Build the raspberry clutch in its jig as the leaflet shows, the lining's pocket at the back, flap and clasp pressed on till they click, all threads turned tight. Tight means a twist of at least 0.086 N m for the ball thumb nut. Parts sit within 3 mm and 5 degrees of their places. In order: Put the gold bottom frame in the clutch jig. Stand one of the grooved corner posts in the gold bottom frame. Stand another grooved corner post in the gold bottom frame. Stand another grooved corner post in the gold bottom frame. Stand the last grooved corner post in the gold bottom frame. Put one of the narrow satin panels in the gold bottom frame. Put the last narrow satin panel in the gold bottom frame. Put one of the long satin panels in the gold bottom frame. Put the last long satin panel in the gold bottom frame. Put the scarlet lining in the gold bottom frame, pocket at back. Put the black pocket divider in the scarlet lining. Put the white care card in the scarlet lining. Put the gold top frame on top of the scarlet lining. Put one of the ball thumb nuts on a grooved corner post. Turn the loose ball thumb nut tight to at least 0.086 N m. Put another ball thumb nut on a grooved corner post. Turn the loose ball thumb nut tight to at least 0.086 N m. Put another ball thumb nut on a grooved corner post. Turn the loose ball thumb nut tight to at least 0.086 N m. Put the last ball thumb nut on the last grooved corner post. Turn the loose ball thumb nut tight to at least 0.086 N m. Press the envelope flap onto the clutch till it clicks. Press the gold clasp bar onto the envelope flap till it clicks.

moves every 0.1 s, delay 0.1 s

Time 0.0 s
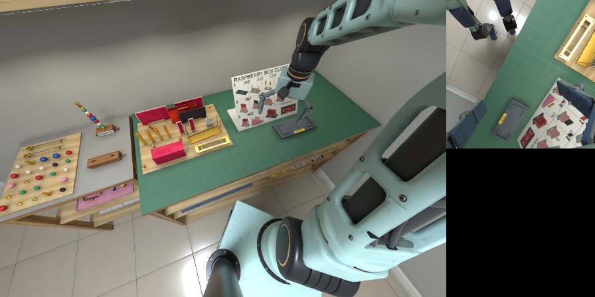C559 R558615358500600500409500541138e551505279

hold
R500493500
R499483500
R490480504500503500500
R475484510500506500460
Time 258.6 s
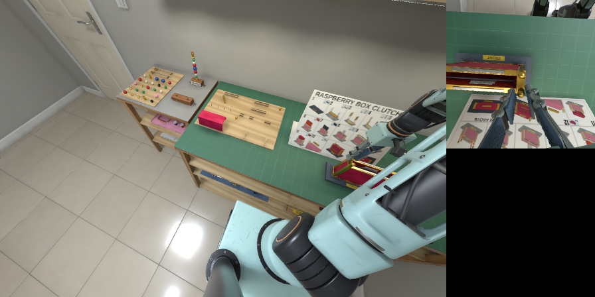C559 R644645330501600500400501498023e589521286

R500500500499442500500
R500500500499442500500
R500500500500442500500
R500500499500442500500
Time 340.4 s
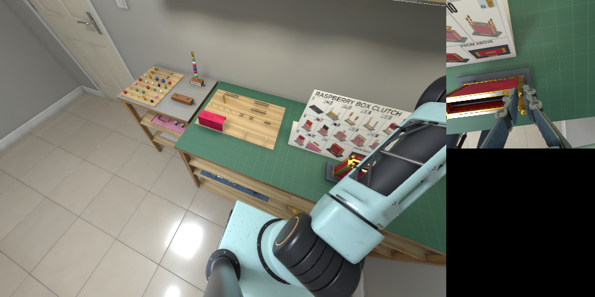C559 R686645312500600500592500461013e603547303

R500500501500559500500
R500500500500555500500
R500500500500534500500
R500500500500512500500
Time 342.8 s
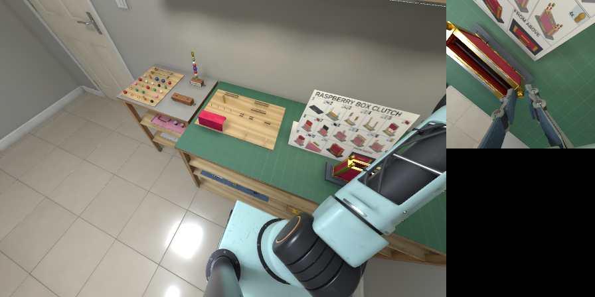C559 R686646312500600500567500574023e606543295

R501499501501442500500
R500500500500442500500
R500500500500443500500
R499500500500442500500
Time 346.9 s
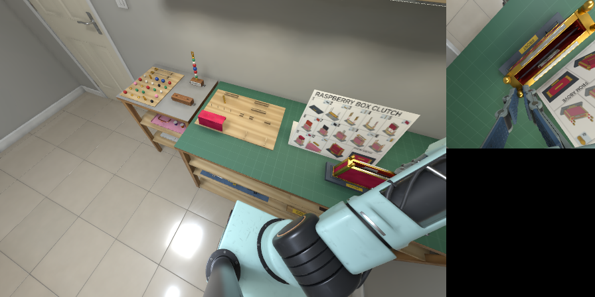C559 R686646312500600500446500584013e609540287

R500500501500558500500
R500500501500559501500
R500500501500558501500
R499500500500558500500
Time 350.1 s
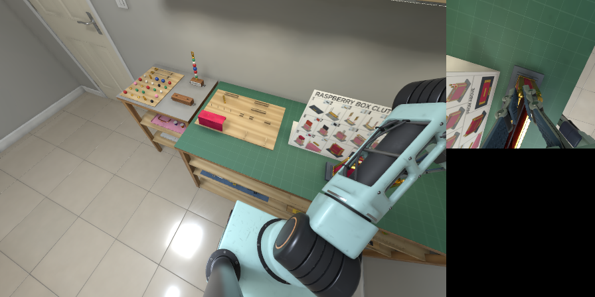C559 R686646312500600500514500401013e601552308

hold
R500500500500500500510
hold
hold
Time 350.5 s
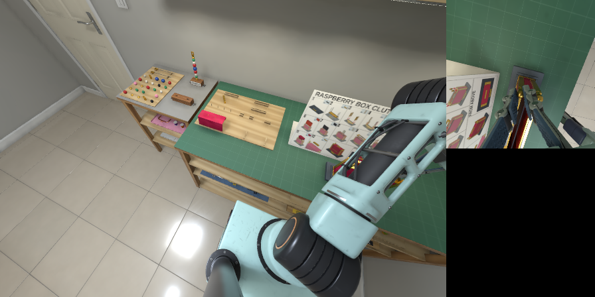C559 R686646312500600500511500401016e601552308

hold
R500499500
R500490500
R498479501500499500500e495493501
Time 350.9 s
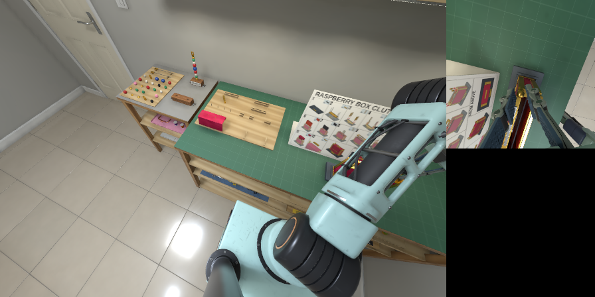C559 R686645312500600500511500401023e601552308

R488469506500494500500
R476467512500486500500
R460478520500475500500
R450494525500466500491
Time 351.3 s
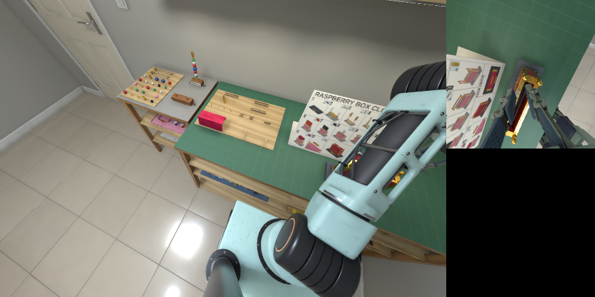C559 R679633316501600500526500403024e595544308

R445504529499463501500
R443505529499462501500
R443505528499463500500
R443505528500463500500
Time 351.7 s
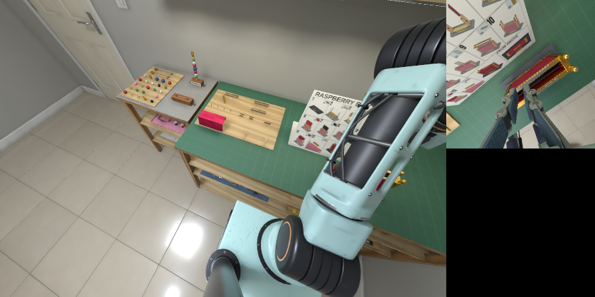C559 R655634328500600500573500432015e577532310

R442505529500462501500
R443505528500463501500
R444505528500463501500
R445505528499463501500
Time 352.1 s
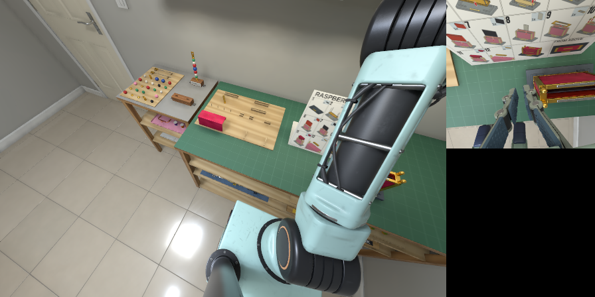C559 R630636340501600500598500482015e562523307

R443505529500463501500
R443505528500463500500
R444504527500464500500
R444504529500463501500
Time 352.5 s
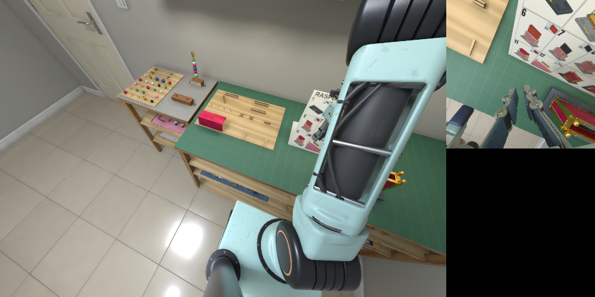C559 R605638353501600500593500538014e552519304

R444505529500463501500
R444505528500463501500
R443505528500463501500
R445505528501464501500
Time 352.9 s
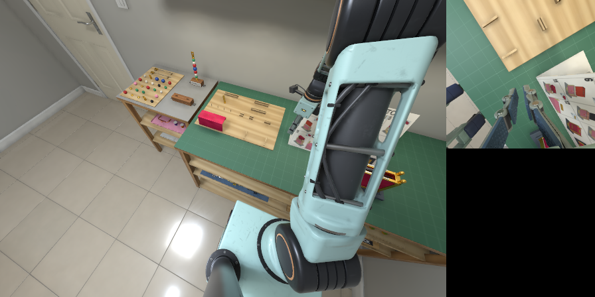C559 R581640365500600499557501582014e544519304

R445505528501464501500
R444505528501463500500
R443505529500463500500e483512511
R442505529500463501500e483515513
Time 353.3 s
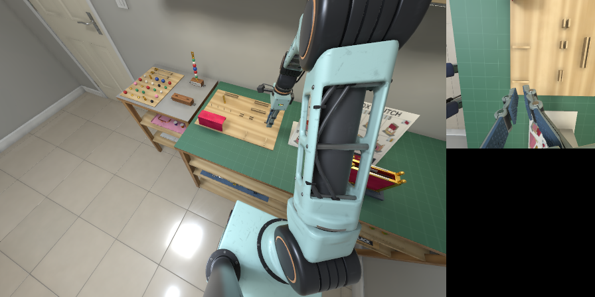C559 R556643378500600500505500600015e538521307

R445505529501464501500
R446504528501463501500
R445504528501463500500
R443505529500463500500
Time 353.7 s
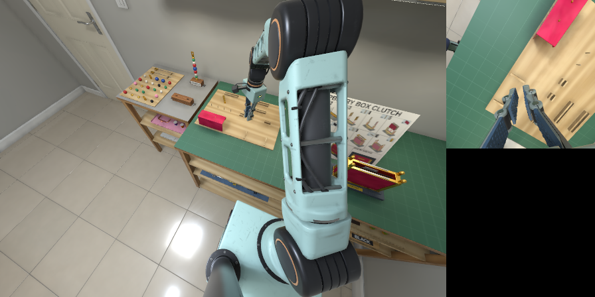C559 R528645392500600499444501583015e529531315

R445505528500464501500
R449507526501466501500
R459514521501473501500
R473521513501483501500
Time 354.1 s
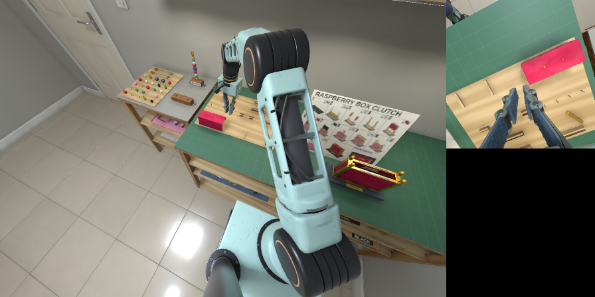C559 R506648403501600499412501547015e523544324

R488524507501491501500
R497521503
R500513500
hold
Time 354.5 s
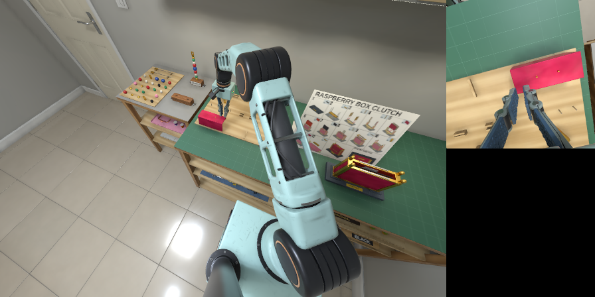C559 R503657404500600499408500540015e522550326

hold
R501500500
hold
hold
R499490500
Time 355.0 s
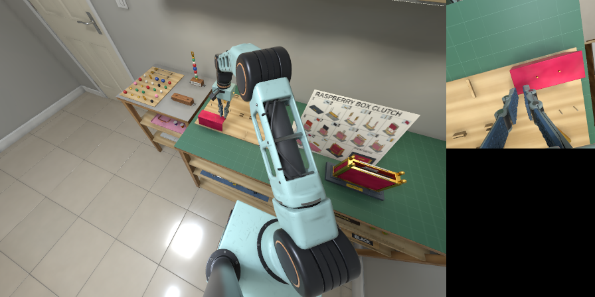C559 R503657404500600500408500540015e522550326

R495482500
R478486500
R464499499
R471512499500500500500
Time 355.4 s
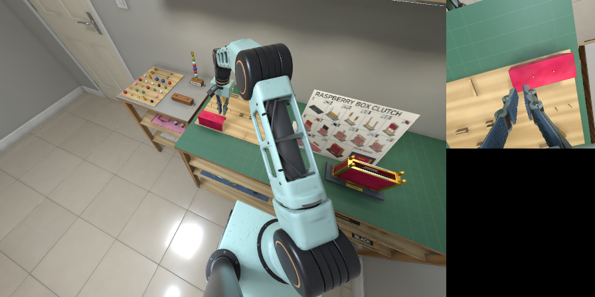C559 R499652405499600500408499540015e520548325

R489516501
R500511501
hold
hold
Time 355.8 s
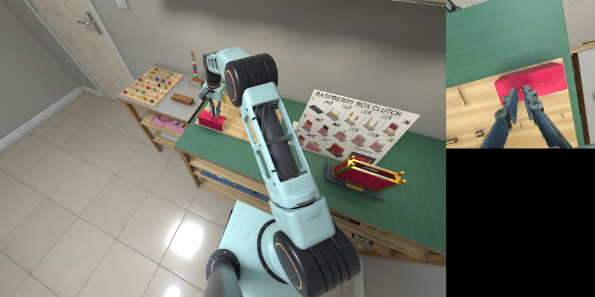C559 R492657404500600500408500540014e516553326

R500500500
R500501500
R500503500
R500505500
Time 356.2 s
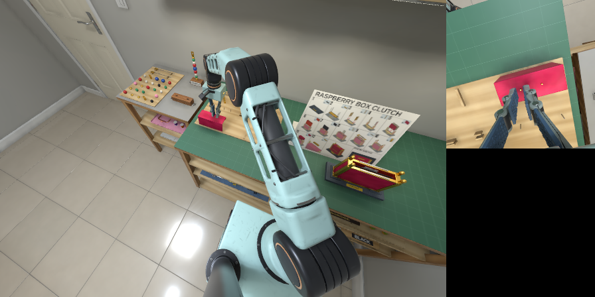C559 R492657404499600500408499540015e517553326

R499506500
R499506500500499500500
R500505500
R500505500
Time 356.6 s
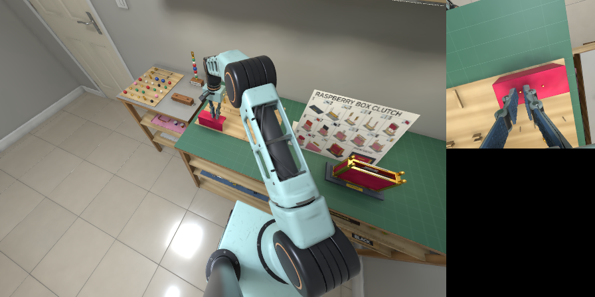C559 R492660404499600500408499539015e516554327

R500505500
R500500500
hold
hold
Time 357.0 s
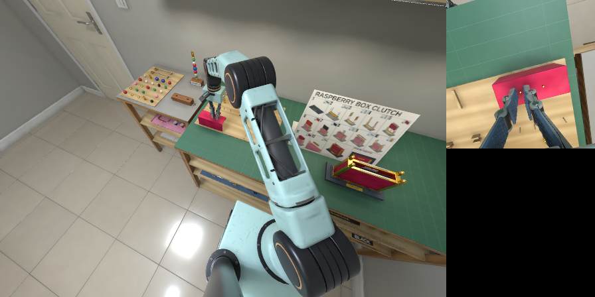C559 R492660404500600500408499539015e516555327

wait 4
R500501500500500500486
hold
hold
hold
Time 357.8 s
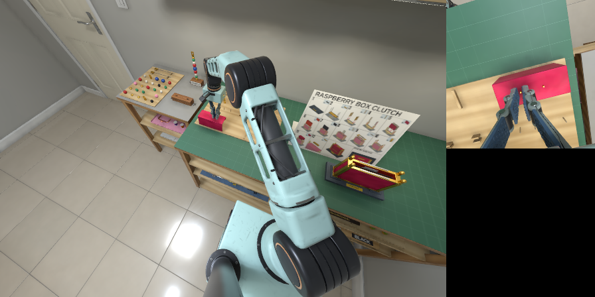C559 R492660404499600500408499539005e516555327

hold
hold
hold
hold
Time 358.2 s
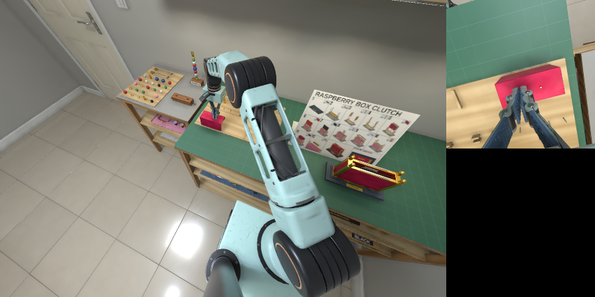C559 R492660404499600500408499539002e516555327

R500490500
R500478500
R500460500
R501448499
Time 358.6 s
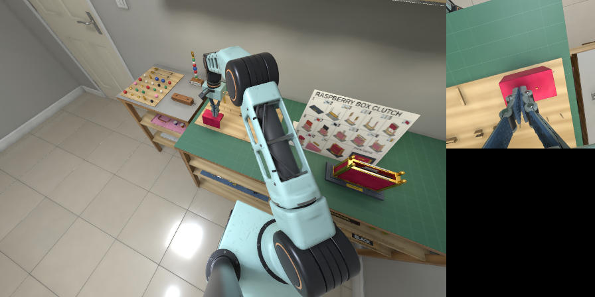C559 R492654404499600500408499539001e517552326

R507442496
R516444492499503500500
R530458484499515500500
R542476477499528500500
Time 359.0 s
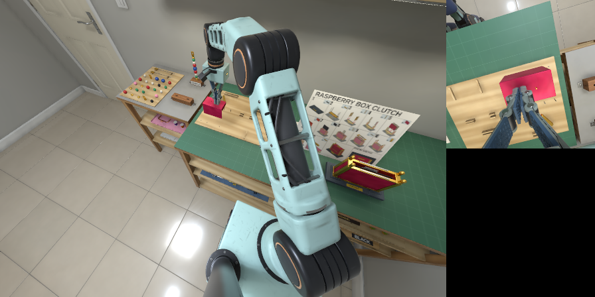C559 R496630402499600501410499543001e520540320

R551488474499532500500
R555493473499531499500
R557496471499532499500
R555497471499530500500
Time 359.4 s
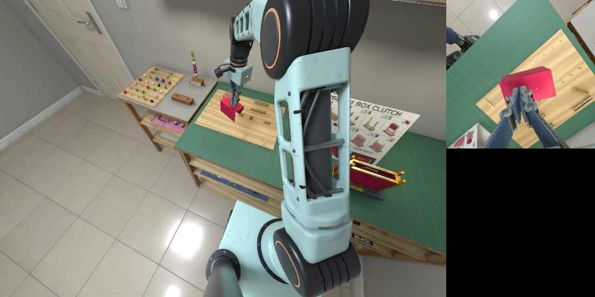C559 R519625390499600501439499580001e528525309

R556497471499531500500
R556497472499530500500
R556497471499531499500
R556497471499531499500
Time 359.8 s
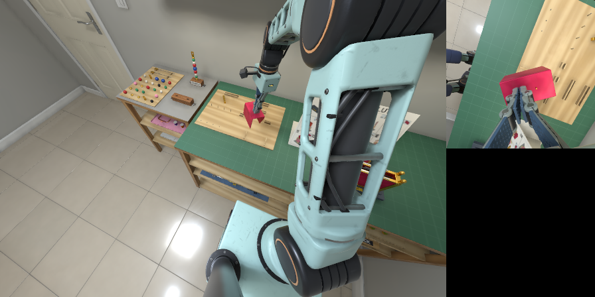C559 R544623378499600501482499598001e535516299

R555496472499530499500
R555496472499530500500
R555497471500530500500
R557497470500531499500
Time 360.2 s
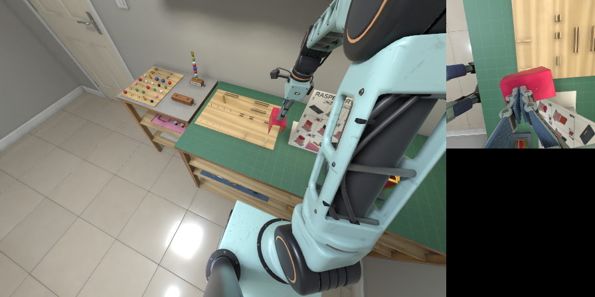C559 R568622365499600500529500596001e541511292

R556496472499530499500
R557497472499531500500
R555497472500530500500
R556496471500531499500
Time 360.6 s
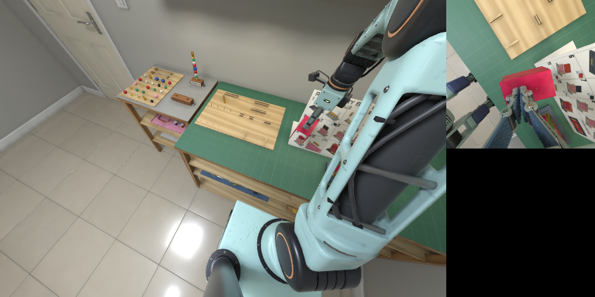C559 R596620351499600501573500568001e549509288

R556496472499530499500e511504506
R556497472499530499500e513506510
R556497472500530499500e517507511
R557496471500531499500
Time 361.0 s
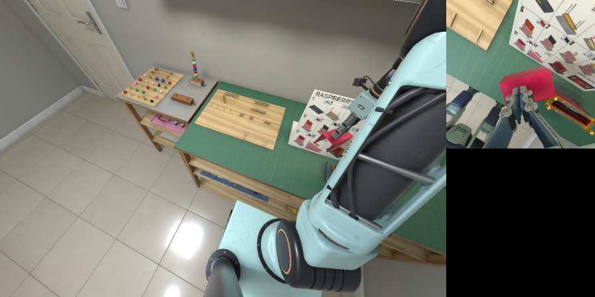C559 R617619340500600500594500534001e553511290

R556497472500531500500
R556497472500531500500
R555497472500530499500
R553498473500529499500
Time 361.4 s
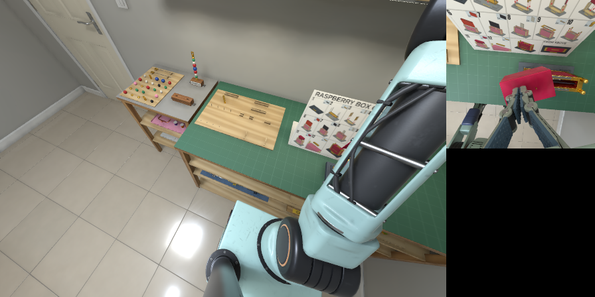C559 R645617326500600500598500482001e567517297

R540508480500522499500
R526519487500513499500
R512523494500506499500
R504520499500502499500
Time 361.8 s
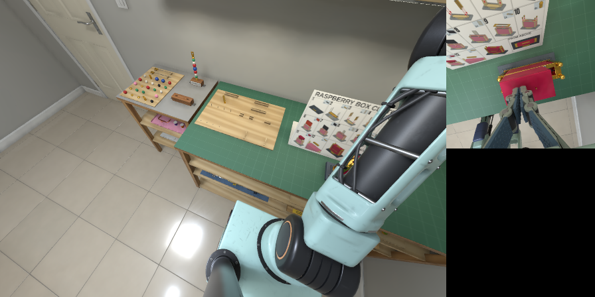C559 R657624320500600500592500460001e576524301

R500511500
hold
hold
R499500500
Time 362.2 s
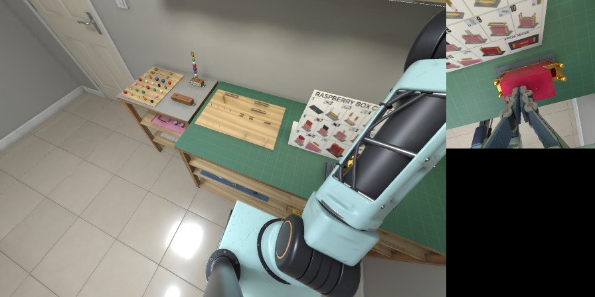C559 R658627320500600500591500459001e577525302

hold
R500502500499500499500
R501504499499499498500
R501504499
hold
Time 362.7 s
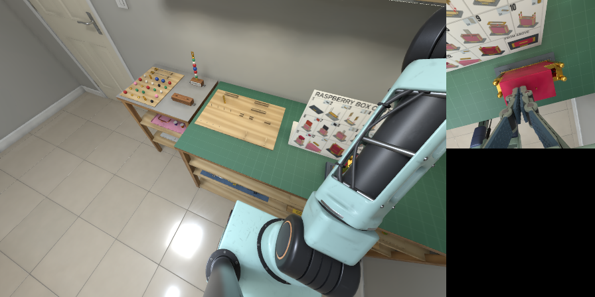C559 R658628319502600499592498460001e576525303

hold
hold
R500500500500501500500
R500501499
R500502499
